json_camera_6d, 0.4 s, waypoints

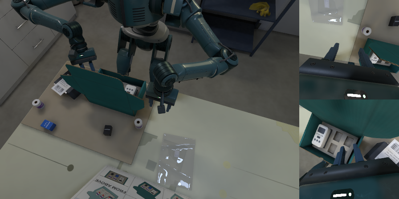R -285 -116 788, 17 83 54, -95 28 -13, 26. L 42 28 682, -3 51 86, -95 -29 14, 62. Base. Camera 810, -1 -46 -89
{"right": {"position": [-0.285, -0.116, 0.788], "rotation": [0.262, 0.489, -0.832, -0.950, 0.282, -0.134], "gripper": 0.026}, "left": {"position": [0.042, 0.028, 0.682], "rotation": [-0.317, 0.814, -0.487, -0.948, -0.286, 0.138], "gripper": 0.062}, "base": [0.000, 0.000, 0.000]}

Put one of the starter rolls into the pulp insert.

{"right": {"position": [-0.374, -0.139, 0.786], "rotation": [0.512, 0.379, -0.771, -0.802, 0.531, -0.273], "gripper": 0.026}, "left": {"position": [0.031, 0.039, 0.678], "rotation": [0.081, 0.923, -0.377, -0.997, 0.070, -0.042], "gripper": 0.062}, "base": [0.000, 0.000, 0.000]}
